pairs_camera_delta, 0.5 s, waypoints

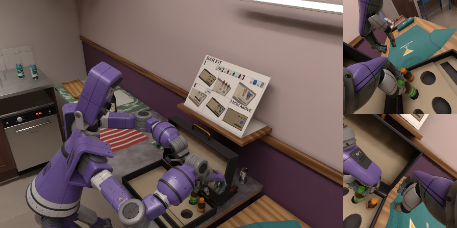R 173 328 1243, 0 88 48, 84 -26 47, 29, tips 15 25 124, 21 69 126, 4 69 125, -12 69 122. L 108 348 1354, 3 88 47, -77 -28 57, 13, tips 15 -32 124, 22 -60 126, 4 -60 125, -12 -55 122. Base. Camera 1077, 0 -88 -48

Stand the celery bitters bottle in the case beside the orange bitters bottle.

R: position x=+0 y=+0 z=+0 grip=-1 thumb thumb_x=+0 thumb_y=+0 thumb_z=+0 index index_x=+0 index_y=+0 index_z=-1 middle middle_x=+0 middle_y=-1 middle_z=+0 | L: position x=-5 y=-1 z=+1 rotation rx=+0.5 ry=+0.0 rz=+0.0 grip=-13 thumb thumb_x=+2 thumb_y=-15 thumb_z=-5 index index_x=-1 index_y=+12 index_z=-4 middle middle_x=+0 middle_y=+4 middle_z=-2 | base forward=+0 left=+0 turn_left=+0.0
